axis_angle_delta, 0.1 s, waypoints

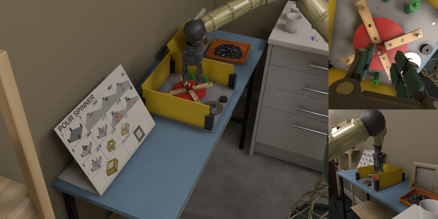R 790 -77 114, 0 0 -100, -100 -8 0, 44. Base. Camera 331 1327 1173, 30 -71 -64, -92 -38 -1

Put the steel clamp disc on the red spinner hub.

position: -2.3 0.5 0.2; rotation: 0.00 0.00 1.00 17.0
base: 0.0 0.0 0.0
